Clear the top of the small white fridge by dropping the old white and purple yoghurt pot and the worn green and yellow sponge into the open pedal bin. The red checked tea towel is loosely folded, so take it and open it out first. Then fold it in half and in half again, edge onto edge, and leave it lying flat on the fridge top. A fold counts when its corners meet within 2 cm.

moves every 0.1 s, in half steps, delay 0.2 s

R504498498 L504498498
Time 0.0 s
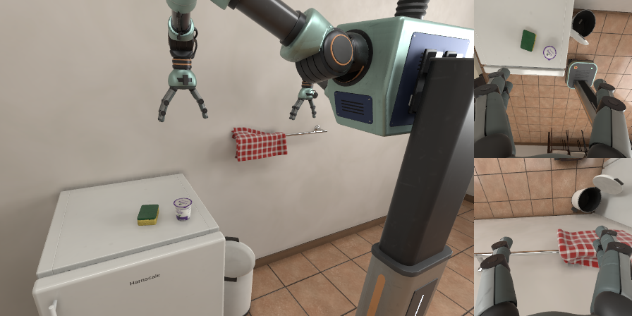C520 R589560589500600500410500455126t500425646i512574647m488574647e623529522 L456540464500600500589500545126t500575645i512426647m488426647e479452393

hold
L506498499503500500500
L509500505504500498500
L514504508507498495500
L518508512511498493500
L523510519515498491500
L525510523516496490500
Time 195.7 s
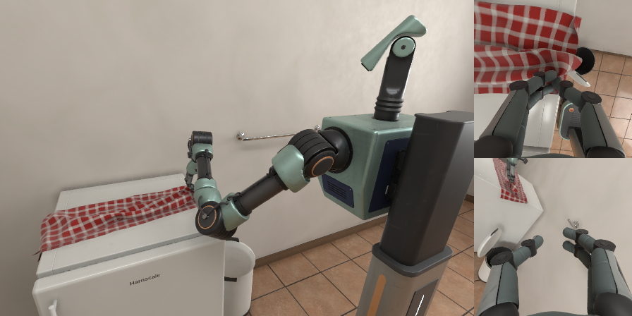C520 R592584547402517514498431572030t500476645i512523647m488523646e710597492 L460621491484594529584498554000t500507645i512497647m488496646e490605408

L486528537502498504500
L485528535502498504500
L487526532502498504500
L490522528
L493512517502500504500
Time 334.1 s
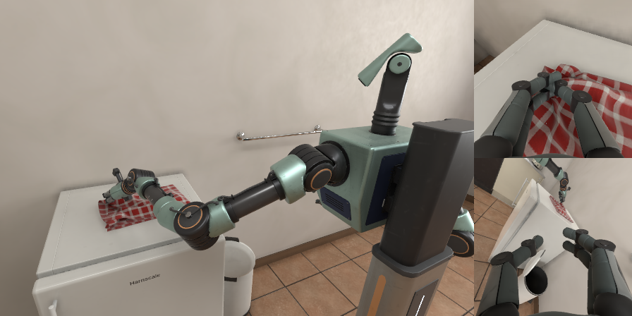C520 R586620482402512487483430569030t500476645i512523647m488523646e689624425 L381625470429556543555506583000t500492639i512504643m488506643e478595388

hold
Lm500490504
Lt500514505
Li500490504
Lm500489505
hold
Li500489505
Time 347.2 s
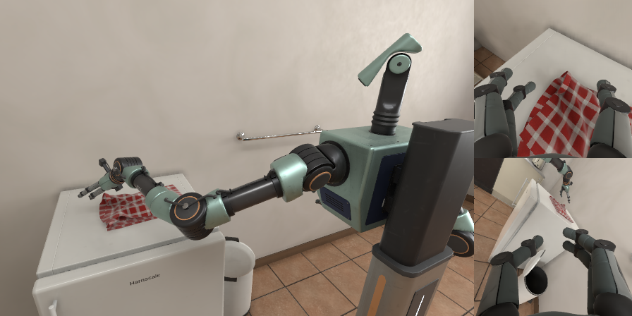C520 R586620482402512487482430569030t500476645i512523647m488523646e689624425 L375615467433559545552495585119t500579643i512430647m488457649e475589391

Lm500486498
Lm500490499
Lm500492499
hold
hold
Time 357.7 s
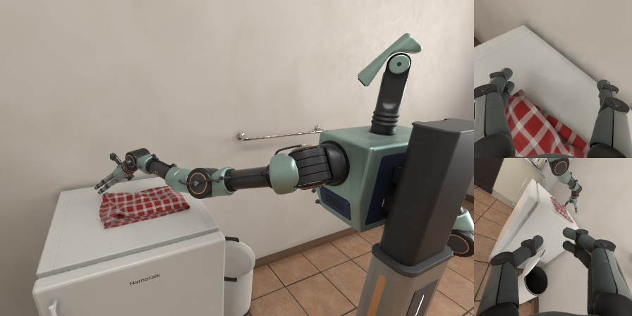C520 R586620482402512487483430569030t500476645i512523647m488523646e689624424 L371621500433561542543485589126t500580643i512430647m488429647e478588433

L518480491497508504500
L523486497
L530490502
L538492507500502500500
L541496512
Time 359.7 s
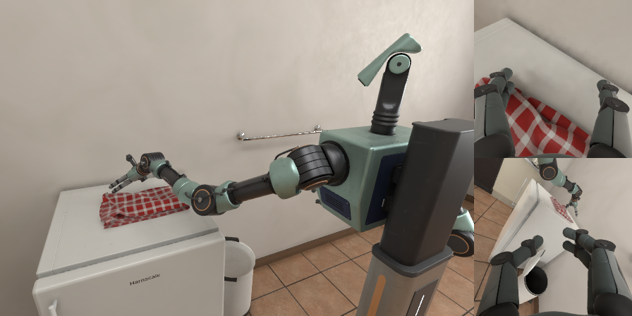C520 R586620482402512487483430569030t500476645i512523647m488523646e689624424 L383624505434560545551491586126t500580643i512430647m488429647e483599429

L480498488
L480496488
L483494489
L485494490
L486492491
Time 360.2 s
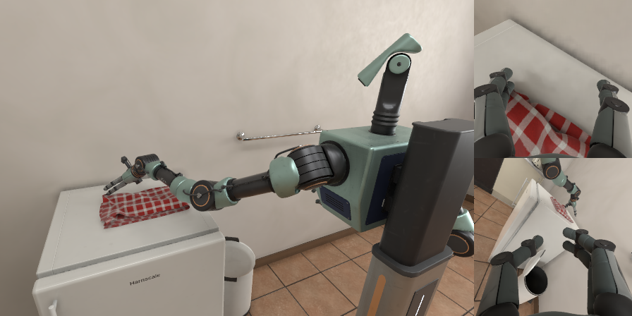C520 R586620482402512487483430569030t500476645i512523647m488523646e689624424 L378626503434560545551491586126t500580643i512430647m488429647e481595430

L486492491
L488490491
L491490491
L492490493
hold
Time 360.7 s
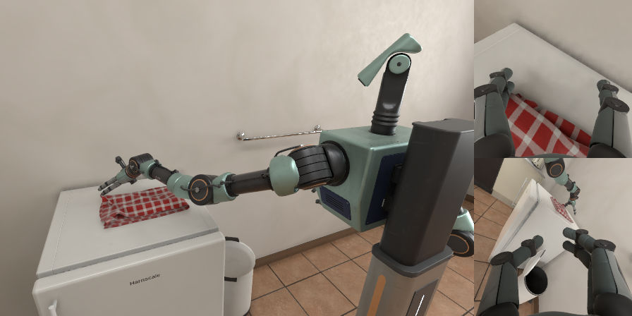C520 R586620482402512487483430569030t500476645i512523647m488523646e689624424 L374625501434560545551491586126t500580643i512430647m488429647e480592432

L501494497
hold
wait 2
L502494499
R502500499e496492497 L502488499e501490502
Re494486494 L504482498e501484502
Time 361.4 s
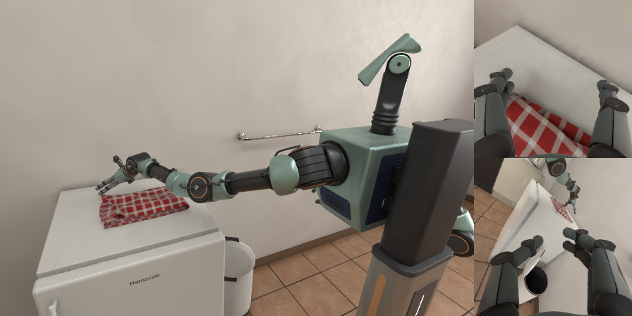C520 R586620482402512487482430569030t500476645i512523647m488523646e689624424 L372624500434560545551491586126t500580643i512430647m488429647e479590432

Re492478493 L504476498e500480500
Re492476493 L504474498e501476502
Re492470493 L502468499e501468502
Re492466493 L503464501e501466502
Re490464494 L504458500e501462502
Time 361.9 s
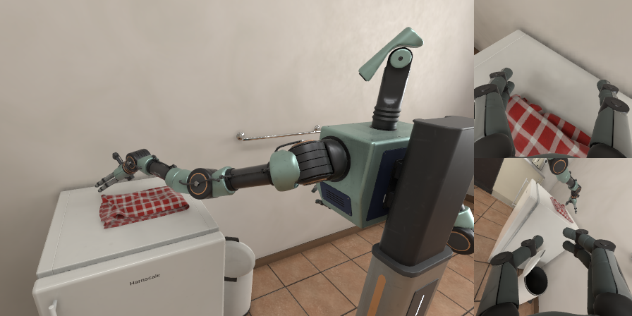C520 R586620482402512487483430569030t500476645i512523647m488523646e687618423 L372619500434560545551491586126t500580643i512430647m488429647e479584432

Re490462494 L504458498e501460502
Re489460497 L504456498e500456500
Re489458497 L502452499e501454502
Re490460498 L504452498e501454502
Re489462501 L504452498e501456502
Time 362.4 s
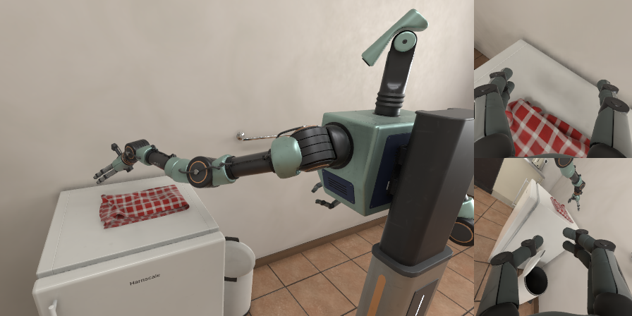C520 R586620482402512487483430569030t500476645i512523647m488523646e684608421 L372608500434560545551491586126t500580643i512430647m488429647e479573432

Re489462501 L504454498e501456502
Re490462503 L502454499e499454503
Re490464503 L503456501e499456503
Re491468505 L504460500e501462502
Re493470504 L504462498e500466500
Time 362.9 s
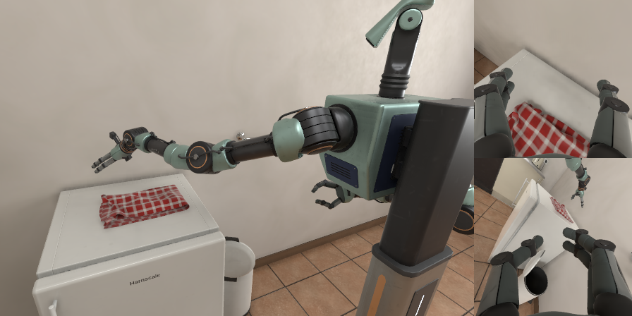C520 R586620482402511487483430569030t500476645i512523647m488523646e681598421 L372597500434560545551491586126t500580643i512430647m488429647e479562432

Re493476504 L504468498e500470500
Re496480505 L504472498e501474502
L504476498e501480502
R504498500 L502482499e499484503
L502488499e499490503
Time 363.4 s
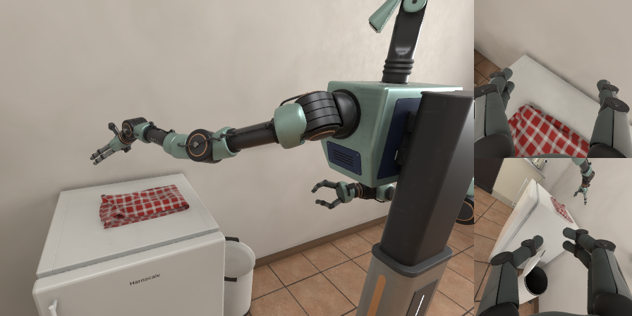C520 R586620482402512487483430569030t500476645i512523647m488523646e680591422 L372589500434560545551491586126t500580643i512430647m488429647e479555432

L504492500
R502498499
hold
hold
L512512464
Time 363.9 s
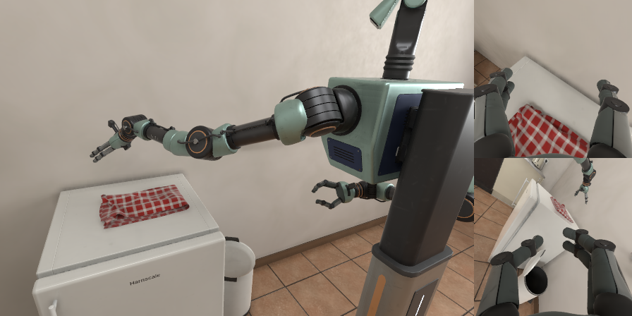C520 R586621482402512487482430569030t500476645i512523647m488523646e680591422 L372588500434560545551491586126t500580643i512430647m488429647e479554432

L522528431500498500500
L530538416
L531538418
L530540420500500500500
R503498501 L527540427500498500500
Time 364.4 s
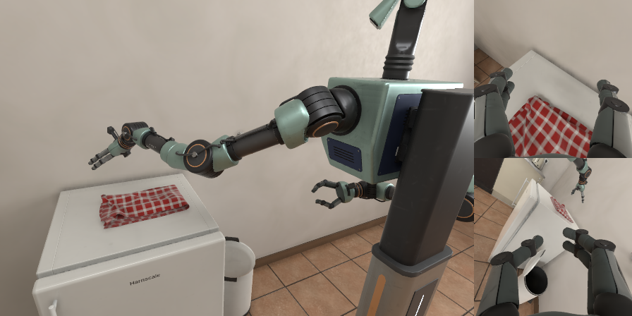C520 R586620481402512487482430569030t500476645i512523647m488523646e680590422 L376594487433560544550491586126t500580643i512430647m488429647e480565411

L524540430
L522540431
L519540431
L519542431
L520540439
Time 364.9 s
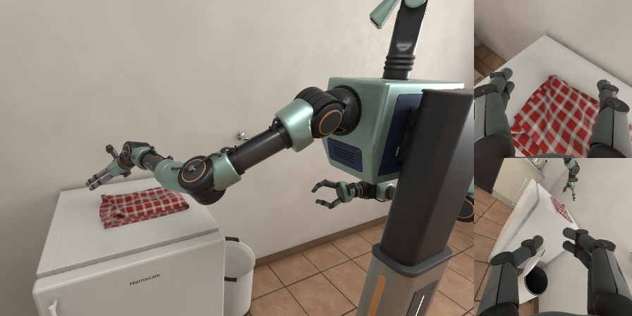C520 R586620482402512487482430569030t500476645i512523647m488523646e680591422 L382606468433560544549491587126t500580643i512430647m488429647e481564388

L520538448
L518532458
L518530465
L514526472
L513522477
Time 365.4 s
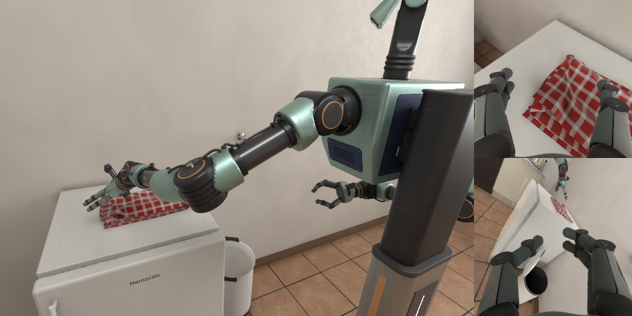C520 R586620482402512487482430569030t500476645i512523647m488523646e680591422 L387616454433560544549491587126t500580643i512430647m488429647e483559376

L509514486
hold
L502498499
hold
L503496501
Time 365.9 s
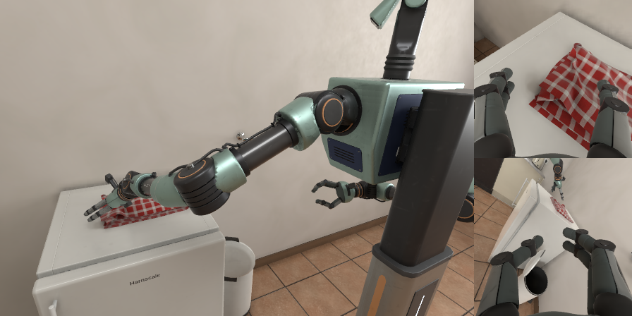C520 R586620482402512487482430569030t500476645i512523647m488523646e680591422 L389621450433560544549491587126t500580643i512430647m488429647e483559374

L503496514506500494500
L503498530512500489500
L501500536515500485500
L500502534513500486500
L501506531509500491500
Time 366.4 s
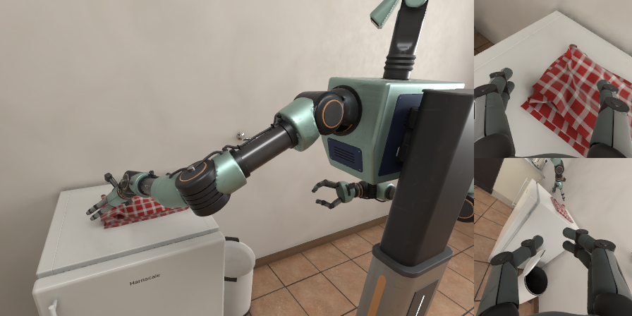C520 R586620481402512487482430569030t500476645i512523647m488523646e680591422 L389621455437561548548482586126t500580643i512430647m488429647e484562378

L503510526
L504514520
L502516517500500500500
L501508511
L502502504
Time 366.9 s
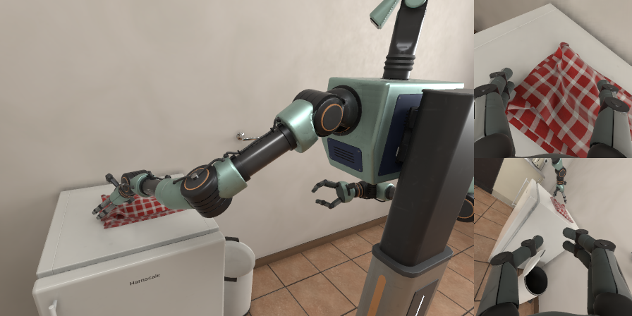C520 R586620482402512487482430569030t500476645i512523647m488523646e680591422 L389625462440562550547477585126t500580643i512430647m488429647e485569386

hold
hold
L505502502
L507508505
L506510506
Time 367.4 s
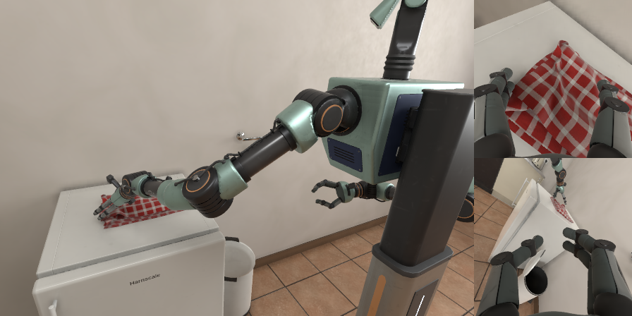C520 R586620482402512487482430569030t500476645i512523647m488523646e680591422 L389626463440562550547476585126t500580643i512430647m488429647e485570387

L503510501
L502508499
L502506499
L502502499
hold
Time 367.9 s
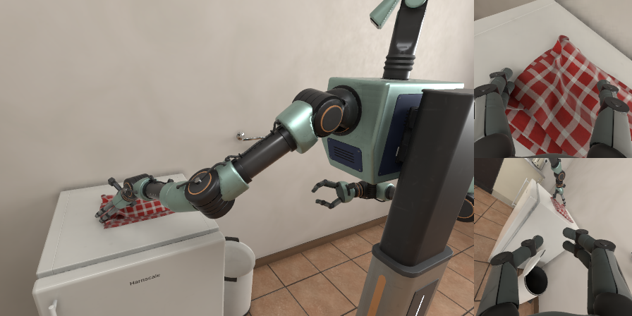C520 R586620482402512487482430569030t500476645i512523647m488523646e680591422 L389629463440562550547476585126t500580643i512430647m488429647e486571389

L502500495
L502500490m500501500
L501500486
L502500483m500499499
L503500485m500496499
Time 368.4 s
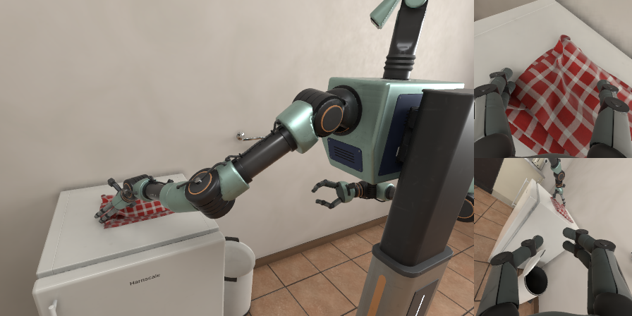C520 R586620482402512487482430569030t500476645i512523647m488523646e680591422 L389629462440562550547477585126t500580643i512430647m488431647e486571388

L503500485m500493498
L506500486m500491498
L506500486m500492498
L506500490
Lm500499499
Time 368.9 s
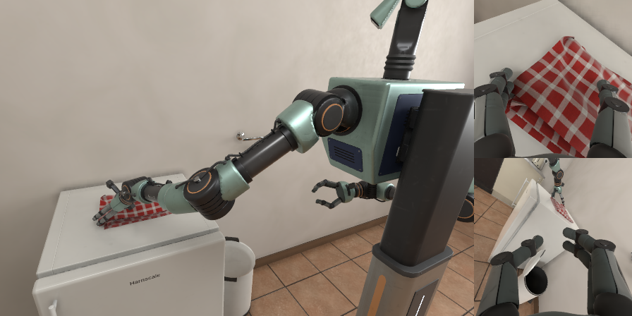C520 R586620482402512487483430569030t500476645i512523647m488523646e680591422 L389629459439562550547477585126t500579643i512430647m488427646e486570385

Lm500504500
Lm500506501
Lm500510502
L507498496m500513503
L510498493m500513504
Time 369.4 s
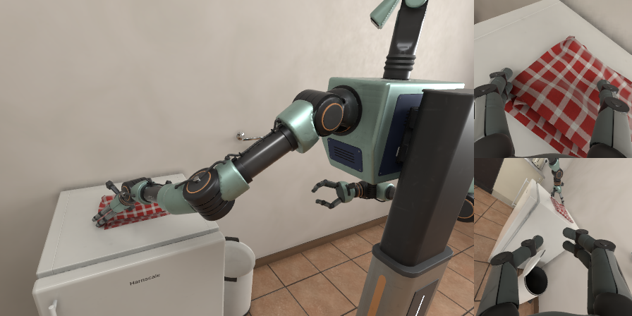C520 R586620481402512487482430569030t500476645i512523647m488523646e680591422 L389629458439562550547477585126t500580643i512430647m488428646e486569383

L510498490
L511498492m500501502
L511498494m500495500
L511498494m500488498
L511500494m500482494
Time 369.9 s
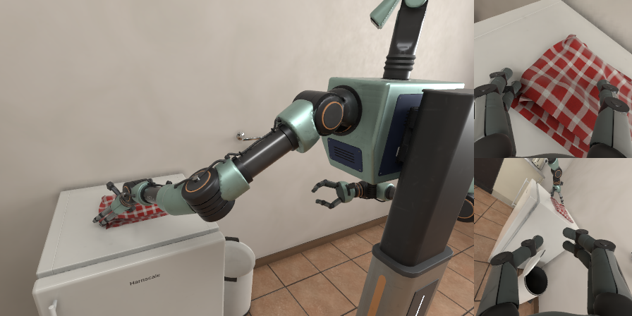C520 R586620481402512487483430569030t500476645i512523647m488523646e680591422 L391629456440562550547477585126t500579643i512430647m488438649e486567380

L510500497m500478490
L511500499
L512500501m500488492
L510498502m500501499
L511496503
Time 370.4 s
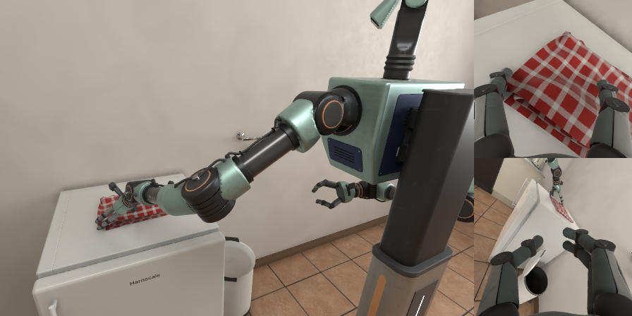C520 R586620482402512487482430569030t500476645i512523647m488523646e680591422 L393629455440562550547477585126t500580643i512430647m488416641e486566378

L511496503m500503501
L509496504
hold
hold
hold
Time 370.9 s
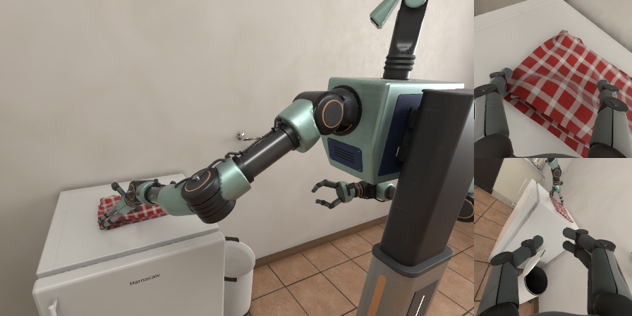C520 R586620482402512487482430569030t500476645i512523647m488523646e680591422 L395629456440562550547477585126t500580643i512430647m488418641e487566377

hold
L502488499
L501480497
L498476496
L494476497
L490478494496500505500
L486480491491500509500
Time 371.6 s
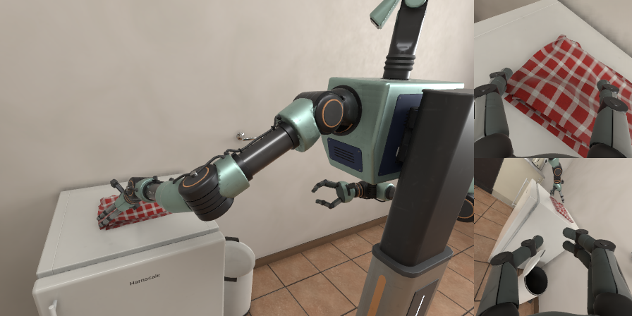C520 R586620482402512487482430569030t500476645i512523647m488523646e680591422 L394625456440562550547476585126t500580643i512430647m488418641e485563376

L480484488490500510500
L474486485491500509500
L465486480491500512500
L465486480491500512500
L477490487
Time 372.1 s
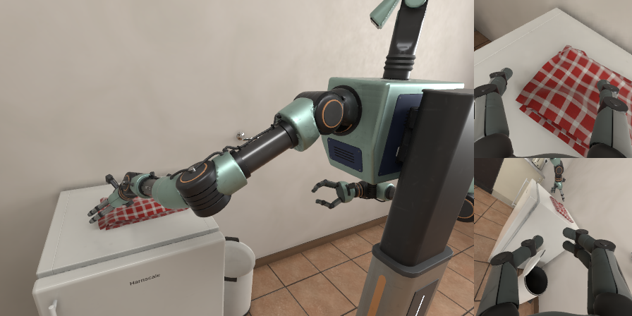C520 R586620482402512487482430569030t500476645i512523647m488523646e680591422 L387622452435561545549488587126t500580643i512430647m488419641e484562377

hold
hold
hold
L485496510498498501500
L468496521498496501500
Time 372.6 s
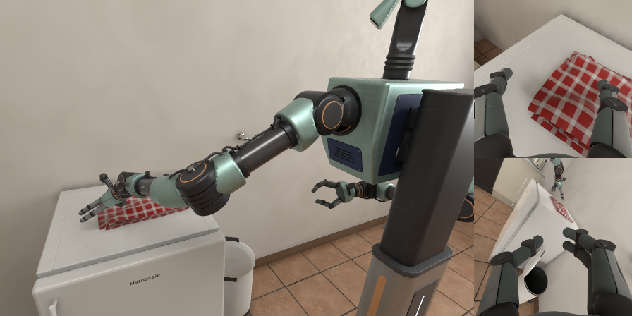C520 R586620482402512487482430569030t500476645i512523647m488523646e680591422 L384621451433560544549491587126t500580643i512430647m488419641e483562378

L461498528498496501500
L461498528499496503500
L462496527499494503500
L462496527497494504500
L462496527497494504500
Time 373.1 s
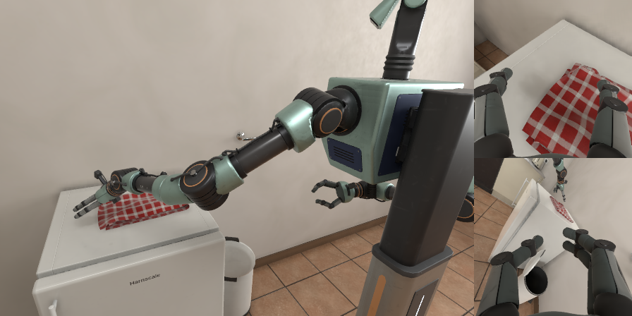C520 R586620482402512487482430569030t500476645i512523647m488523646e680591422 L374621457431560541546493589126t500580643i512430647m488419641e482568395

L466496525
L480496518
L494496506500498500500
hold
hold
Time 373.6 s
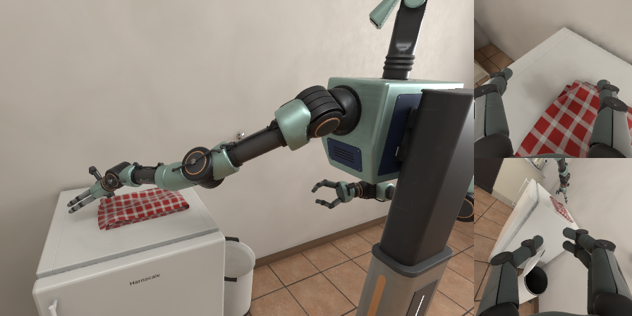C520 R586620482402512487482430569030t500476645i512523647m488523646e680591422 L367621463429559538544494590126t500580643i512430647m488419641e480565412

L504496498
hold
hold
hold
Re502510499 L504494498e500512491
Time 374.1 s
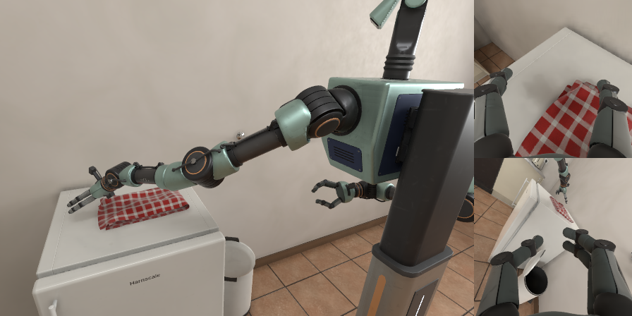C520 R586620482402512487482430569030t500476645i512523647m488523646e680591422 L367621462429559538543494590126t500580643i512430647m488419641e480565412

Re505518497 Le499522485
R504496498e507522496 Le499528482
Re507526496 Le498528483
Re507530496 Le497530481
Re507534496 L503494501e496532480
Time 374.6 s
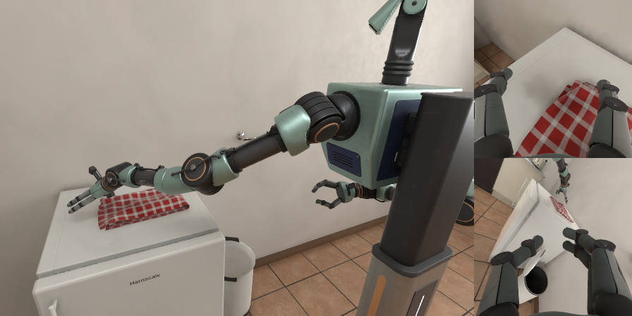C520 R586620482402512487482430569030t500476645i512523647m488523646e681595421 L367621462429559538543494590126t500580643i512430647m488419641e480570408

Re508536498 Le494534480
R502498499e508540498 Le494534480
Re509540500 Le493532483
Re510540502 Le494530485
Re511540503 Le493530488
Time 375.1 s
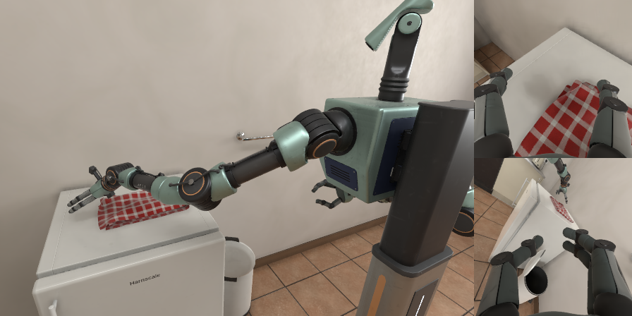C520 R586620481402512487482430569030t500476645i512523647m488523646e683604421 L367620463429559538543494590126t500580643i512430647m488419641e479579403

Re509540504 Le493530488
Re509538504 L502496499e494528489
R502500499e507534505 Le494524492
Re507530505 Le494520494
Re506524506 Le495516496
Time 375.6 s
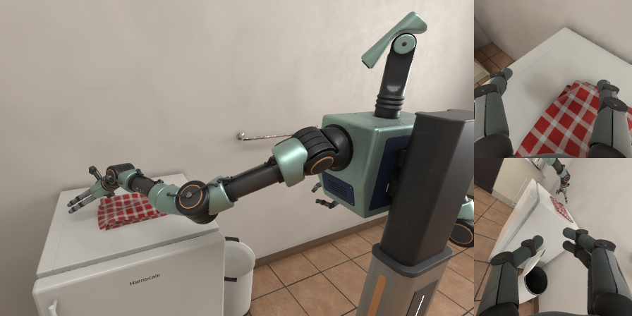C520 R586620482402512487482430569030t500476645i512523647m488523646e686614422 L367620462429559538543494590126t500580643i512430647m488419641e477586400

Re505518504 Le496512497
L504498498
hold
hold
hold
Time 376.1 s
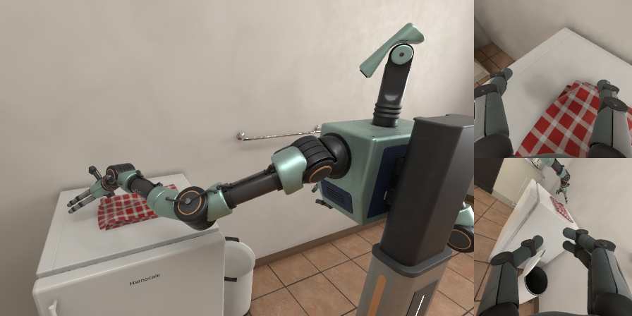C520 R586620482402512487482430569030t500476645i512523647m488523646e687618423 L367620462429559538543494590126t500580643i512430647m488419641e476589398

L503498501m500497499
Lm500514504
Lm500524508
Lm500524507
Lm500524504
Lm500524502
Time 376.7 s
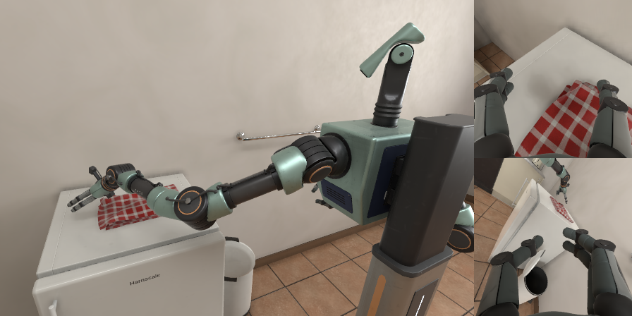C520 R586620482402512487482430569030t500476645i512523647m488523646e687618423 L367621462429559538543494590126t500579643i512430647m488437647e476589399

Lm500524501
Lm500524498
Lm500521498
hold
hold
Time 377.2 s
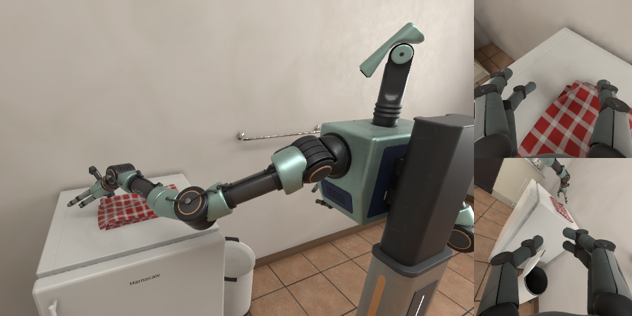C520 R586620482402512487482430569030t500476645i512523647m488523646e687618423 L367621462429559538543494590112t500579643i512430647m488471647e476589399

hold
hold
Lt500491502i500508501m500493500
Lt500479507i500523505
Lt500475507i500525505
Lt500477505i500522503
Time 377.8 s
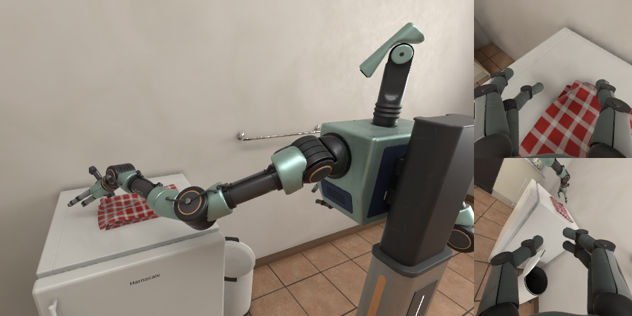C520 R586620482402512487482430569030t500476645i512523647m488523646e687618423 L367621462429559538543494590098t500571646i512437649m488474647e476589399

Lt500483501i500514500
Lt500487499i500509498
Lt500488498i500507498
Lt500488497i500507498
Lt500488496i500507497
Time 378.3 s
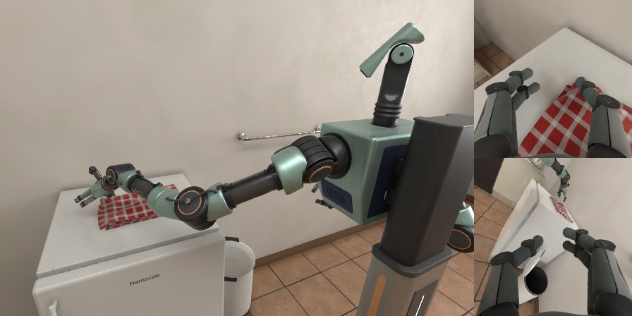C520 R586620482402512487482430569030t500476645i512523647m488523646e687618423 L367621462429559538543494590059t500543650i512462650m488471647e476589399

Li500507497
Lt500495498
hold
L503498501i500501500m500501500
L508502511500506500500t500496499i500504499m500504499
L515508524500512500500t500499500i500501500m500501500
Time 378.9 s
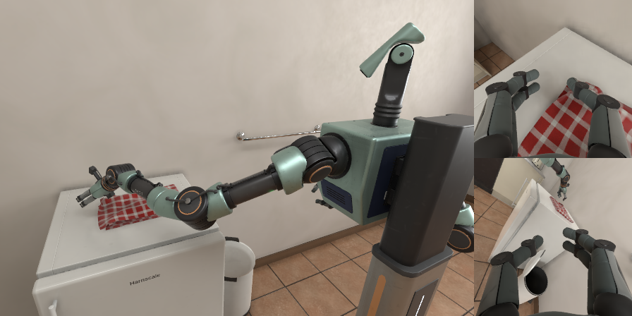C520 R586620482402512487482430569030t500476645i512523647m488523646e687618423 L367621462429559538543494590043t500531646i512471647m488471647e476589399

L517512527502516499500t500499500
L514512526501516497500
L511514521501516497500
L511514517500514500500
L507516510500510500500
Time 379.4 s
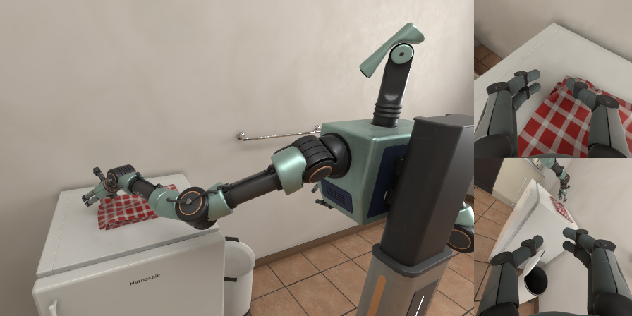C520 R586620482402512487482430569030t500476645i512523647m488523646e687618423 L370624469434560546553493584040t500529645i512472647m488472647e477590402

L506518506
L506518506
L505518504
L503510501
hold
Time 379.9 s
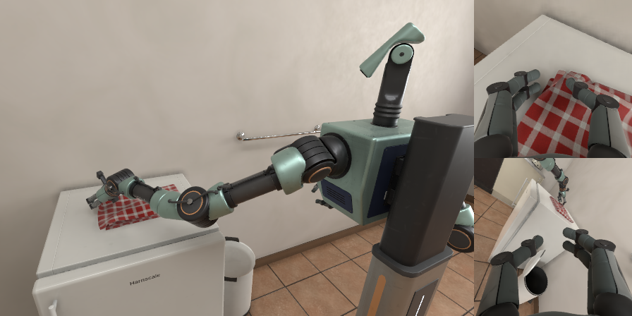C520 R586620482402512487482430569030t500476645i512523647m488523646e687618423 L371629472438560550558493581040t500529645i512472647m488472647e478591404

hold
Lt500496500i500504500m500505500
Lt500495500i500505500
Li500505500m500505500
Lt500495500i500505500m500506500
Lt500495500i500505500m500505500
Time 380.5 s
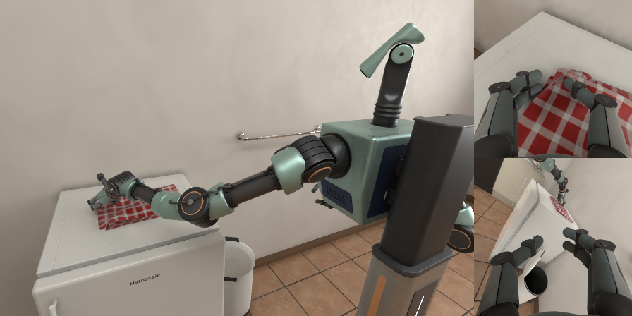C520 R586620482402512487482430569030t500476645i512523647m488523646e687618423 L371630472438560550558493581031t500525645i512476647m488477647e478592405

Li500505500m500506500
Lt500495500i500505500m500506500
Lt500495500i500505500m500506500
Li500505500m500506500
Lt500495500i500505500m500506500
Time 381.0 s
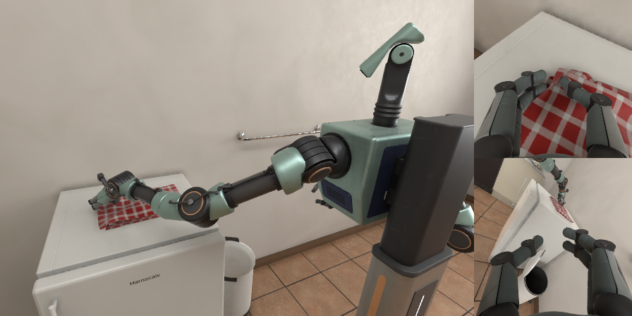C520 R586620482402512487482430569030t500476645i512523647m488523646e687618423 L371630472438560550558493581019t500519645i512482647m488484647e478592405

Lt500495500i500505500m500506500
Li500505500m500506500
Lt500495500i500505500m500506500
Lt500495500i500505500m500506500
Lt500495500i500506500m500506499
